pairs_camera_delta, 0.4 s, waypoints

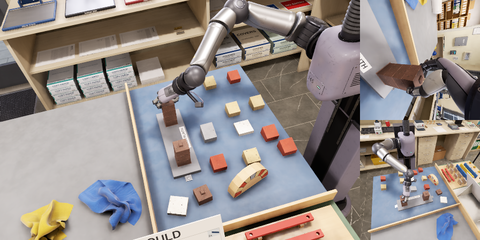R -49 -64 1089, -4 24 97, -96 25 -10, 47, tips 12 9 105, 20 68 106, 5 68 105, -9 36 47. Base. Camera 868, -10 -68 -73

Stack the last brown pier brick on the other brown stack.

position x=-8 y=-56 z=-60 rotation rx=+0.0 ry=+0.0 rz=+0.0 grip=+13 thumb thumb_x=+0 thumb_y=-6 thumb_z=+0 index index_x=+0 index_y=+7 index_z=+0 middle middle_x=+0 middle_y=+7 middle_z=+0 ring ring_x=+0 ring_y=-2 ring_z=+6 | base forward=+0 left=+0 turn_left=+0.0
